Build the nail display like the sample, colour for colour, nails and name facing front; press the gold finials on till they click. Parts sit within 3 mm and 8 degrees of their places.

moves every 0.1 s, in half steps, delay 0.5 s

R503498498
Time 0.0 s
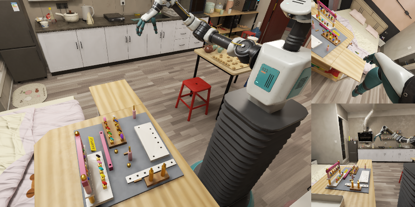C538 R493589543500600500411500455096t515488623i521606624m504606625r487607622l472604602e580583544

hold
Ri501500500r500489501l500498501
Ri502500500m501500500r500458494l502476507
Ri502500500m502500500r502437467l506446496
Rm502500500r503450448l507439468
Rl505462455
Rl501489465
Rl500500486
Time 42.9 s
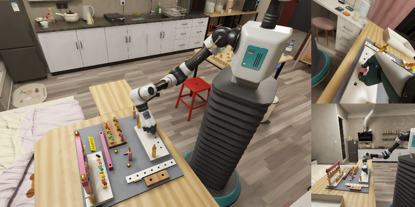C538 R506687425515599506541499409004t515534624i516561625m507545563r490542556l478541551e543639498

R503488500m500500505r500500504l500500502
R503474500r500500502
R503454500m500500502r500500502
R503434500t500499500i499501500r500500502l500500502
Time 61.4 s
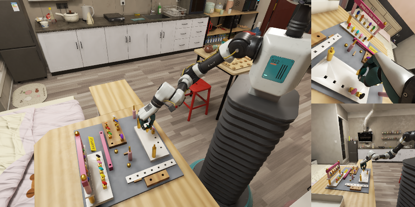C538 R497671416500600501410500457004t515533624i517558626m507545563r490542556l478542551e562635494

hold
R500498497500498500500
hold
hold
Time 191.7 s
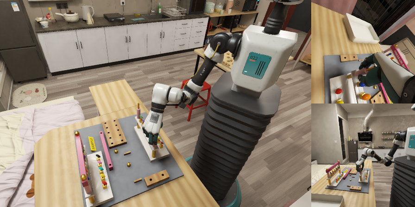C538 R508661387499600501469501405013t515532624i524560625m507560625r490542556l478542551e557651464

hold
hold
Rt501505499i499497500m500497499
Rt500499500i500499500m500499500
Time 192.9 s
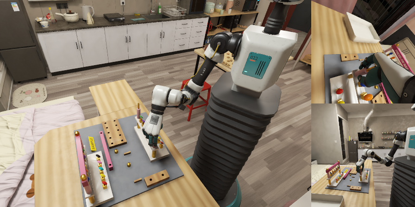C538 R508663387499600501469500405016t515530624i524561625m507561625r490542556l478542551e558651465

R503490498r500500502
R503476498r500500502
R502452499r500500502l501500502
R503426500r500500502
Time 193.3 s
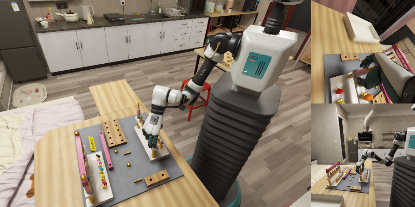C538 R508663387499600501469501405033t515523624i524571625m507571625r490540561l479539555e558651465

R503410500
R503410500l500500501
R496428501500502500500t500503500i500498500m499499500
R481456502500508500500t501508499i499496499m499497499r500501498l500500499
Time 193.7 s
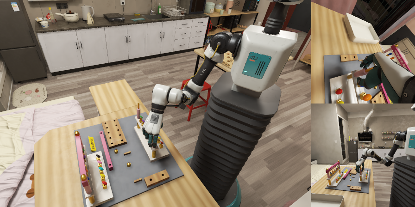C538 R508661386499600501469500405033t515522624i524571625m507571625r490540564l478539557e558651464

R457482506500518500500t500503500i500498500m500499500r500501500l500500501
R426500513500528500500t500499500m500499500r500500501l500500501
R398520520500538500500
R376542524500546500500
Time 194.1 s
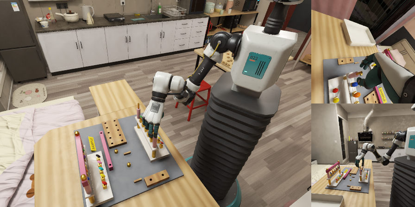C538 R508646387499600501469500405034t515522624i524571625m507571625r490540566l479539559e551647459

R366568525500552500500
R362590526498554501500
R366604525498552501500
R372608525498548501500
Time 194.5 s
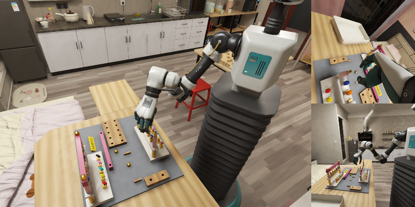C538 R500641388499600501459500409027t515527624i524569625m506569625r490541566l478539560e543643461

R387602521500544503500
R404590518500538503500
R428572512500530503500
R458548508500518503500
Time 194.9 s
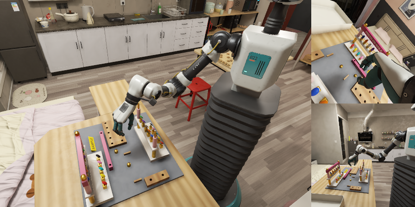C538 R470656394501600501428501431029t515525624i524569625m506569625r490540566l478539560e537639466

R484528502500508503500
hold
R503500500
hold
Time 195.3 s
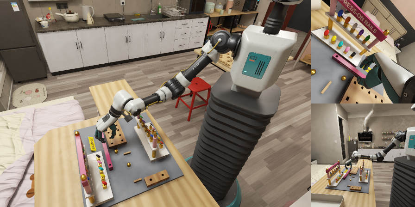C538 R450674398501600500413501451029t515525624i524569625m506569625r490540566l478539560e534637459

hold
R503504500
R503510500
R501522502
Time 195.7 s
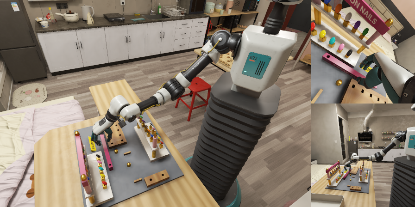C538 R444681399500600500409500459029t515525624i524569625m506569625r490540566l478539560e533635454

R501530502
R503528500
R503520500t500504500i500495500m500496500
R503508500
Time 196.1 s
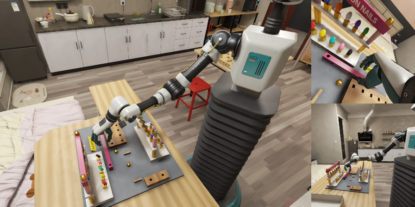C538 R444682399500600500409500459029t515525624i524569625m506569625r490540566l478539560e533635454

R504502502t500504500i500494500m500496500
Rt500505500i500494500m500496500
Ri500494500m500496500
Rt500505500i500498500m500496500
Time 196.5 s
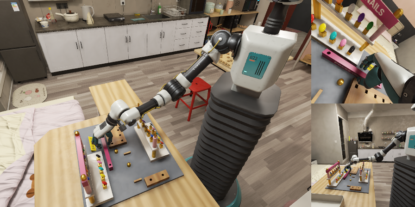C538 R444688399500600500409500459029t515525624i524569625m506569625r490540566l478539560e534635453

Rt500506500i500500499m500496501
Rt500501499m500496500
Rt500505498i499497499m500499499
Rt501511497i499493499m500496498r500500498l501500498
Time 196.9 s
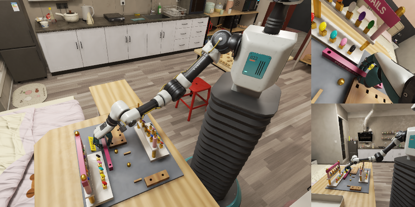C538 R444689400500600500409500459019t515528625i524561626m506563625r490540566l478539560e534635452

R503492500t501518495i498491498m500494497r500500497l501500497
R503480500t502520494i498491497m500492496r500500497
R507456502t502518494r500500497l501500497
R519428505r500500497
R540406512i499490497r500500497l501500498
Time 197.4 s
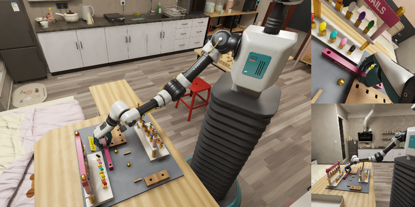C538 R444689400500600500409500459016t515529624i524561625m506560626r490540566l478539560e534635452

R562398520r500500497l500500498
R582400526497500500500
R599400531t502517495r500501497l500500498
R611400534498500497500
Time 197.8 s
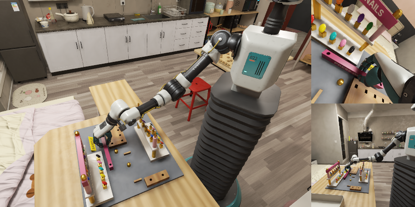C538 R444687399500600500409500459013t515532624i523559626m507560625r490540563l479539557e534635453

R620398535
R623396535498500497500r499501499l500501499
R619396533
R606406531499498496500
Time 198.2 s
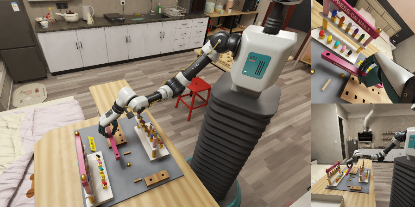C538 R454668403499600499409499459013t515532624i524559626m507560625r490540559l479539554e536638466

R581432522r500501499l500501499
R558460515
R531488504
R514502499
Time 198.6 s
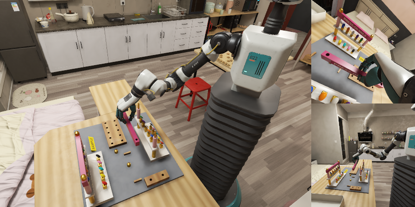C538 R477649409500600497409499459013t515531624i524559626m507560625r490541557l479539552e536638482

hold
hold
R502498496
hold
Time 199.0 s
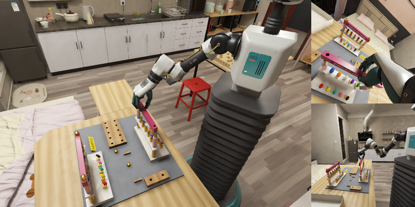C538 R494635415501600497409499459013t515531624i524559626m507560625r490542556l478541551e533633491

hold
hold
R503496495
R505496493
hold
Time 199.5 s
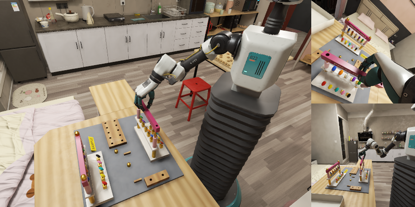C538 R495636415502600497409500458013t515531624i524559626m507560625r490542556l478541551e534633491

hold
hold
R502498496497500500500
R500500497494502499500
R500502500493502498500
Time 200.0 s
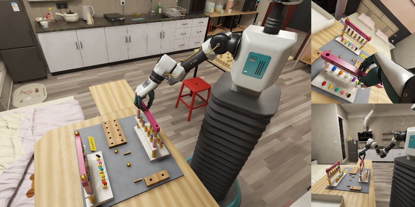C538 R495636415502600497409500458013t515531624i524559626m507560625r490542556l478541551e534634490

R500504503493502498500
R501504502493502498500
R503502498
R503500495
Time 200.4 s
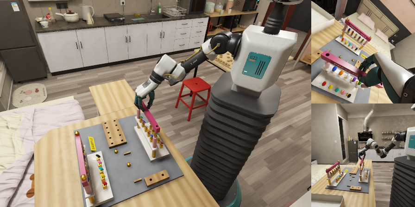C538 R495636414502600496409500458013t515531624i524559626m507560625r490542556l478541551e534634490

R504504492
R503508495
R502510496t503517495i498490496m499493498r500501499l500501500
R502508496
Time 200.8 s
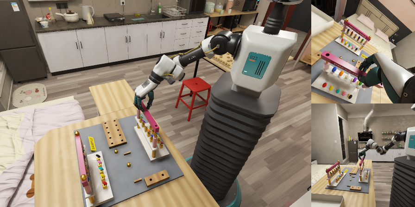C538 R495637415503600492408499460013t515531624i524559626m507560625r490542556l478541551e530624501

R502508496
R503508495
R502508496
R503508495
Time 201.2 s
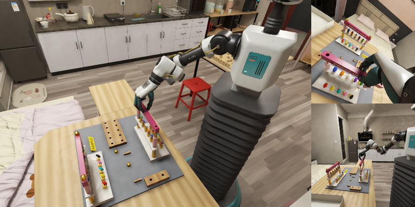C538 R495638415503600491408499460013t515531624i524559626m507560625r490542556l478541551e530625502

R502508496
R503510498
R503510498
R503508498
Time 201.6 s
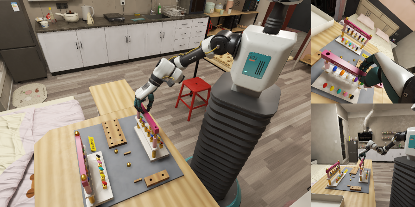C538 R495641415503600491408499460013t515531624i524559625m506559625r490543556l478542551e533627501

R502508496
R502508496
R503508495
R503508495
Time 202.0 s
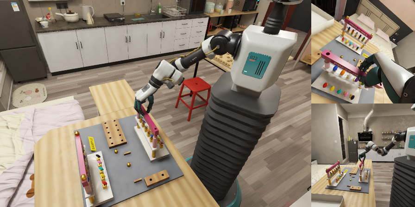C538 R495643415503600491408499460013t515531624i524559625m506559625r490543556l478542551e535630500

R502508496
R503508498
R503504498
hold
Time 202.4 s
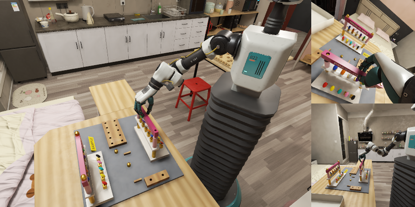C538 R495646415503600491408499460013t515531624i524559625m506559625r490543556l478542551e537632500

hold
hold
Rt503516495m499494497
Rt501507499i499496499m500497499
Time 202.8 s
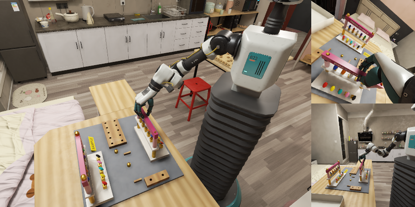C538 R495648415503600491408499460013t515531624i524559625m506559625r490543556l478542551e539634499

Rt500499500i500501500m500501500
Rt500498500i500503500m500503500
Rt500496500i500505500m500505500
Rt500493500i500510500m500509500r500499502l500499501
Rt500495500i500508500m500507500r500498506l501498505
Rt500498500i500504500r500499504l500499503
Rr500498504l501499506
Rt500501500r500499505
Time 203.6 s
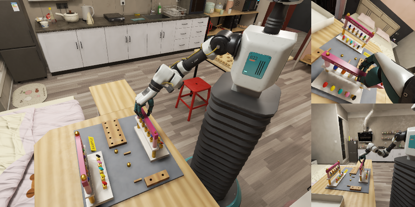C538 R495648415503600491408499460017t515529625i524560626m506561625r490543556l478542551e539634499

Rl501499504
R502490496
R502476496r500500502
R503454498
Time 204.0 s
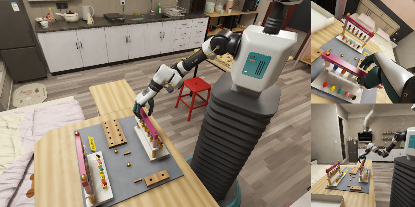C538 R495648415503600491408499460031t515524625i524569626m506569625r490541560l478540555e539634499

R502432499t500499500i499501500m500501500
R499430493500504500500
R496442485500508500500i500501500
R494468477501512502500
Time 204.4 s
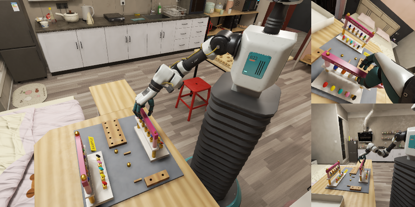C538 R495648415503600491408499460030t515524625i524569626m506569625r490540565l479539559e539634499

R494490469503516500500
R495508465503520500500
R494512467503520500500
R486518460504528502500
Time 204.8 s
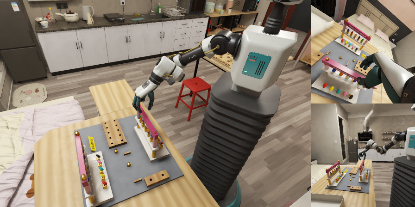C538 R495638415503600491408499460030t515524625i524569626m506570625r490540566l479539559e530624501

R479528445506540501500
R478538431506548501500
R475550420506554501500
R470560414506558501500
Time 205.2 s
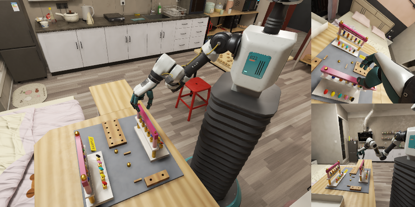C538 R493633411502600491405499469032t515524625i524570626m506570625r490540566l479539559e539641475

R470568417508556501500
R474574426506552501500
R476580435504548502500
R479588445503540500500
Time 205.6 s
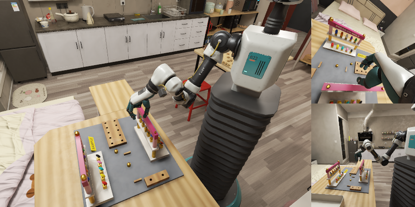C538 R489639400501600493400500495032t515524625i524570626m506570625r490540566l479539559e551645448

R484596454503532500500
R491596469500522500500
R497588487500512500500
R502570499
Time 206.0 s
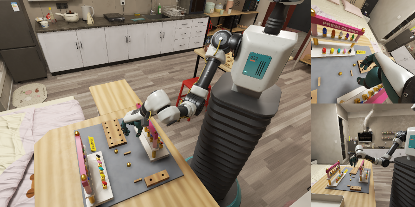C538 R483650386500600498404501528032t515524625i524570626m506570625r490540566l479539559e557639428

R504556502
R503536500
R503520500
R503508500
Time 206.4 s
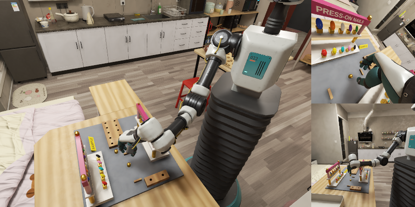C538 R478671375500600500415500553032t515524625i524570626m506570625r490540566l479539559e555632420

hold
hold
hold
hold
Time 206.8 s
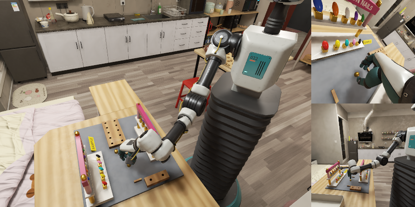C538 R478684374500600500416500555032t515524625i524570626m506570625r490540566l479539559e555632419

hold
R501496504
hold
R501496504
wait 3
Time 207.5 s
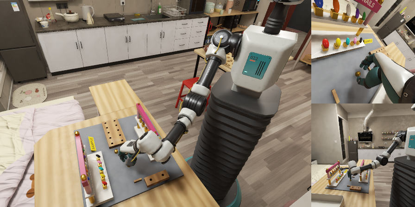C538 R478685374500600500416500554032t515524625i524570626m506570625r490540566l479539559e555632420

R504502502
R504510505
R505524506
R502530506
R502528503
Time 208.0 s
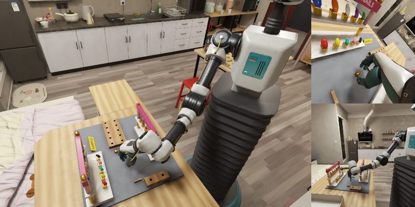C538 R478685375500600500416500554032t515524625i524570626m506570625r490540566l479539559e555632420

R501518502t500507500i500494500m500495500
R503508500
R503502500t500507500i500494500m500495500
Rt500506500i500494500m500495500
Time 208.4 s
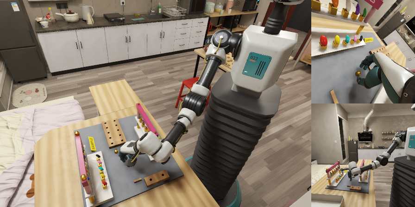C538 R478689376500600500416500554032t515524625i524570626m506570625r490540566l479539559e555633420

Rt500505500i500494500m500495500
Rt500506499i500493499m500495500
Rt500501499i499498499m500495500
Rm500495500
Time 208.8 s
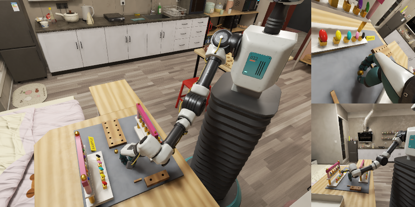C538 R478693376500600500416500554021t515529625i524565626m506566625r490540566l479539559e555632420

Rt501507498i499496499m500499499
Rt502513496i499493498m500499498r500500498l500500498
R503488500t501514497m500498498r500500497
R503476500t501511497r500500497l501500497
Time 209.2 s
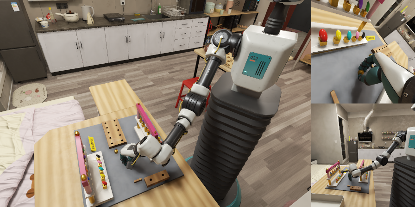C538 R478693376500600500416500554013t514533625i525560626m506561626r490540566l479539559e554632420

R506452501498494501500i499493498m500496498r500500497
R511424504500486500500t502510497r500500497l501501497
R516404508500472500500
R524398511500456500500t502511497r500500497l500500498
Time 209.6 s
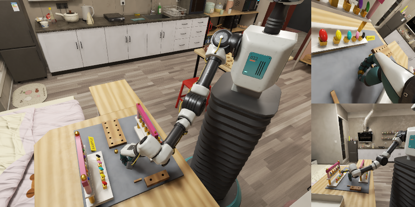C538 R478693376500600500416500554012t514534624i524560626m506560625r490540565l479539558e554632420

R533400512500442500500t502512497i498492498l500500498
R540398514501428502500t503513496i498491497m500495498r500501497l500500498
R541396516501418502500t503514496l500501498
R546390519500410500500
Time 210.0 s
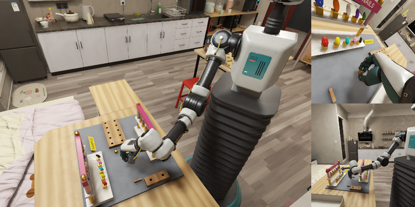C538 R479683376500600500413500549011t514534624i525560626m506560625r490540561l479540555e556635422

R548386518500406500500r499501499l500501499
R549392520500406500500l500501499
R549406520500404500500
R548436518502404499500r500501499
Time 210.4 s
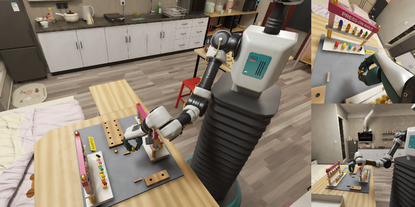C538 R485663378500600500400500509011t514534624i525560626m506560625r491540558l479540553e562642430

R548464518500404500500
R548484518500408500500
R546492517502414499500
R538496513500430497500
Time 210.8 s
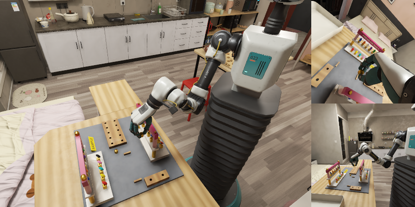C538 R494642382500600499415499448011t514534625i525560626m506560625r490541557l478541551e559645437

R527500509500448497500
R517508505499470498500
R507512499499488498500
R504510499t503510497i498493498m499497499r500501499
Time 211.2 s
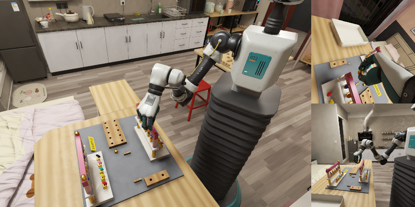C538 R503636386498600500463499407011t514534625i525560626m506560625r490542556l478542551e546643453

R502502499
hold
R502498499500500500500t502510497
hold
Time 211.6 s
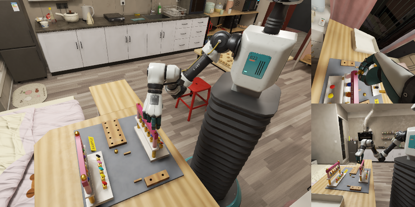C538 R508637387499600500494500400011t514534625i525560626m506560625r490542556l478542551e537640464

hold
hold
hold
hold
